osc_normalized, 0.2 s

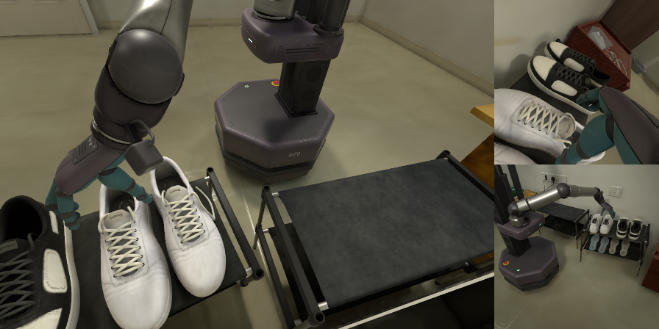R 523 561 494, 0 0 -100, 99 16 0, 94, tips 15 -8 124, 21 101 125, 4 101 125, -13 102 122, -28 101 104. Camera 379 800 825, -22 -63 -74, -96 26 5

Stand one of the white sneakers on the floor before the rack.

[0.002, 0.009, -0.196, -0.002, 0.003, 0.013, -0.95, 0.000, 0.000, 0.000, 0.000, 0.000, 0.000, 0.000, 0.000, 0.000, 0.000, 0.000, 0.000, 0.000, 0.000, 0.000]
